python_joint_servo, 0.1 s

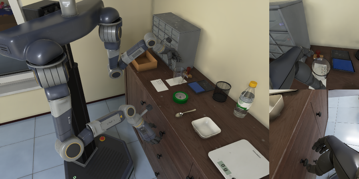R joints 40 24 -106 92 -9 -61 141, 423 49 159, 25 70 -67, 67 -62 -40, 48, tips 15 16 124, 21 78 125, 4 78 125, -12 79 122, -27 81 109. L joints -75 -18 113 124 10 -82 56, 391 458 361, 50 -12 -85, -27 -96 -2, 96, tips 15 12 123, 21 -106 124, 4 -106 125, -13 -107 122, -28 -104 102. Torso joints 569. Camera 598 -611 987, -33 71 -62, 91 41 -1
right.servo_j([0.701, 0.420, -1.852, 1.602, -0.165, -1.064, 2.460])
right.gripper.move(0.048)
right.move_thumb(0.015, 0.016, 0.124)
right.move_index(0.021, 0.078, 0.125)
right.move_middle(0.004, 0.078, 0.125)
right.move_ring(-0.012, 0.079, 0.122)
right.move_little(-0.027, 0.081, 0.109)
left.servo_j([-1.303, -0.316, 1.975, 2.161, 0.181, -1.436, 0.979])
left.gripper.move(0.096)
left.move_thumb(0.015, 0.012, 0.123)
left.move_index(0.021, -0.106, 0.124)
left.move_middle(0.004, -0.106, 0.125)
left.move_ring(-0.013, -0.107, 0.122)
left.move_little(-0.028, -0.104, 0.102)
torso.move(0.569)

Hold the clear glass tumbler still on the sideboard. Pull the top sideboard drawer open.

right.servo_j([0.696, 0.362, -1.853, 1.516, -0.230, -0.992, 2.543])
right.move_middle(0.004, 0.079, 0.126)
right.move_ring(-0.012, 0.078, 0.122)
right.move_little(-0.027, 0.081, 0.110)
left.servo_j([-1.377, -0.323, 1.980, 2.161, 0.044, -1.493, 1.141])
